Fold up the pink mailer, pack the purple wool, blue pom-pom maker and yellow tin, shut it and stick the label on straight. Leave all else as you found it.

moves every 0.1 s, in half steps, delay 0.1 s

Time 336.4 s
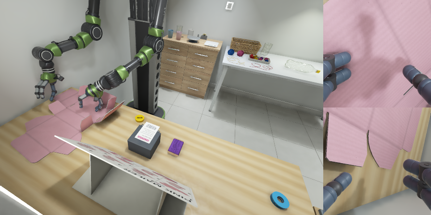C540 R348639419499568427499427432065t500458646i512541647m488541647e391572520 L408649415459590485415457470066t500542646i512459646m488459646e497576491

R493550503
hold
hold
hold
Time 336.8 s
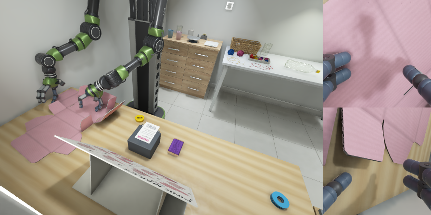C540 R346647420497568427497427432065t500459646i512541647m488541647e390571520 L408649415459590485415457470066t500542646i512459646m488459646e497576491

Rt500498500
hold
R508504493500494500500t500497500
R525504483500486500500
R546504470500476500500t500496500
R566502460500470500500
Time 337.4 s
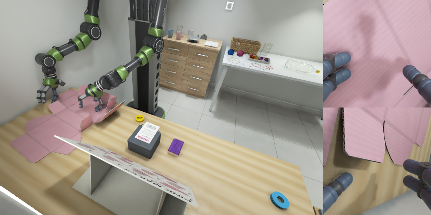C540 R347647420498568427499427432064t500460645i512541647m488541647e390571519 L408649415459590485415457470066t500542646i512459646m488459646e497576491

R570490460500470500500t500495500
R562470466500470500500
R554456469502474499500 Lm500483501
R555450466504476498500t500501500
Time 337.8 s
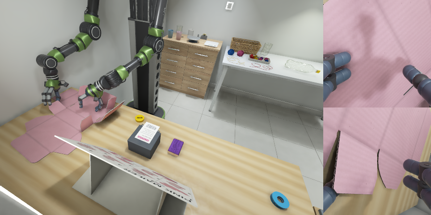C540 R357646415510568427509427433068t500456645i512541647m488541647e391570516 L408649415459590485415457470066t500542646i512459646m488459646e497576491

R562462462504482500500
R569480457504488500500t500503500
R570504454507494501500
R564524456510498503500t500504500
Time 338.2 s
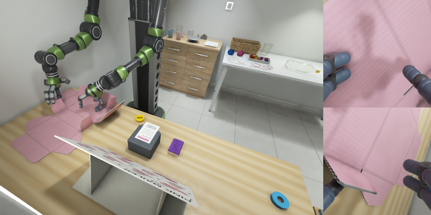C540 R366639409517570430517428433069t500455645i512541647m488541647e392570514 L408649415459590485415457470066t500542646i512459646m488459646e497576491

R552538464510500503500t500504500
R539544473510500503500t500504500
R525540483
R513526490504500500500t500501500
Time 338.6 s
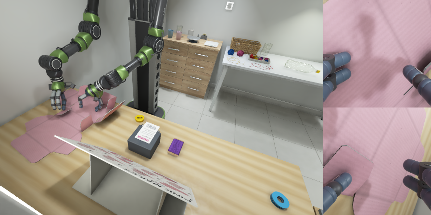C540 R375643404517573434519432429065t500459645i512541647m488541647e394567507 L408649415459590485415457470066t500542646i512459646m488459646e497576491

R502496495
R497458499t500498501
R489430505t500497501
R478420515497500499500t500497500
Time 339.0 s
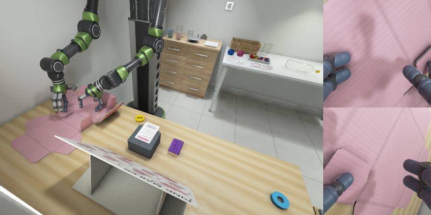C540 R377644403517574435519433428063t500461645i512541647m488541647e394566505 L408649415459590485415457470066t500542646i512459646m488459646e497576491

R469422524495500498500
R465428530495500498500
R472442520499490507500t500509500i500492500m500492500 Li500482501
R486468508511472526500t500512500i500488500m500488500
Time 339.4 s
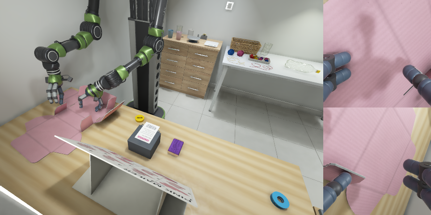C540 R373631406517573434518432429066t500458646i512541647m488541647e394569511 L408649415459590485415457470066t500542646i512459646m488459646e497576491

R496490500522454543500t500512500i500488500m500488500
R497500499530444552500t500512500i500488500m500488500
R488504507536442557500t500505499i500497499m500497499
R478506515539444558500t500514496i500489497m500489497
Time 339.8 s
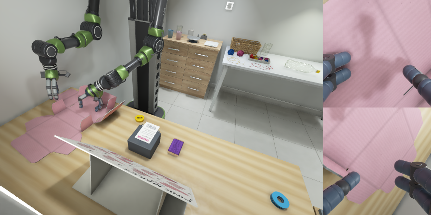C540 R371627408515581443543443430040t500471646i512528647m488528647e395568509 L408649415459590485415457470066t500542646i512459647m488459646e497576491

R469520519541446559500t500502500i500498500m500498500
R461540520541446559500t500511497i500491498m500491498
R463546515535454548500t500497502i500500501m500500501
R476536510524470531500t500504499i500496499m500496499
